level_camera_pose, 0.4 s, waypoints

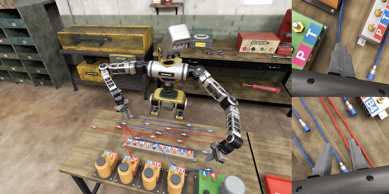R -190 879 895, 32 92 -23, -58 0 -82, 29. L 315 912 534, -52 85 2, 4 0 100, 0. Base. Camera 1838, -3 62 79, 100 6 0
R453720474532592477442500418029 L579728384448585502504500600000 B500500500

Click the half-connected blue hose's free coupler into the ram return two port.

L579730384460592502505500600029
